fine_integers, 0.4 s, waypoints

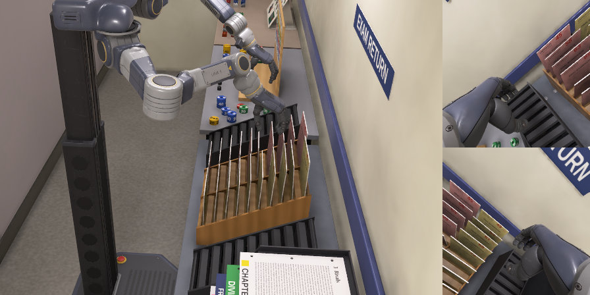R 521 -190 1200, 0 0 -100, 99 11 0, 42, tips 15 18 124, 21 75 125, 4 75 126, -12 76 122, -28 78 109. L 511 332 1120, 0 0 -100, -99 11 0, 60, tips 15 -9 125, 21 -84 125, 4 -85 126, -12 -85 122, -28 -87 109. Base. Camera 422 -1627 2014, -3 85 -53, 100 5 3
52146,-18958,119968,20988,23366,22,4183,1518,1831,12396,2116,7497,12538,438,7532,12553,-1242,7629,12201,-2776,7777,10923,51125,33183,112004,20926,-23392,51,5981,1516,-945,12476,2125,-8401,12521,412,-8450,12561,-1244,-8484,12178,-2804,-8714,10886,0,0,0

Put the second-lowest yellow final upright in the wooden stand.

done
